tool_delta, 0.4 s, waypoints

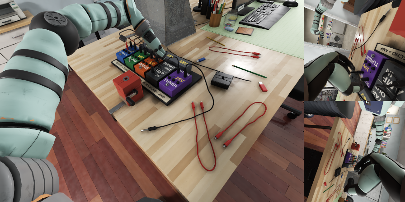R 477 214 42, 13 65 75, -99 0 17, 14, tips 14 21 90, 14 58 92, 5 37 62. L 3 327 513, 35 91 21, -55 2 83, 9, tips 14 -24 91, 15 -55 91, 5 -36 63. Base. Head 28 38. Camera 484, -8 76 64, 99 11 0

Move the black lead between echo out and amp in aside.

R500500500500500500499t500500500i500500500m500500500 L518506530495516494501t500500500i500500500m500500500 B500500500
